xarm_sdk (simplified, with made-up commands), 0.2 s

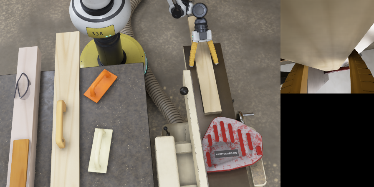R 431 499 820, 79 1 -61, -1 100 0, 97. Camera 1313 209 2349, -44 -2 -90, 7 100 -5
arm.set_servo_cartesian([431.1, 499.3, 819.9, 180.0, 52.2, -179.2])
arm.set_gripper_position(743)

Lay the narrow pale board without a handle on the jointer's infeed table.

arm.set_servo_cartesian([431.1, 496.3, 841.9, 180.0, 52.2, -179.2])
arm.set_gripper_position(738)
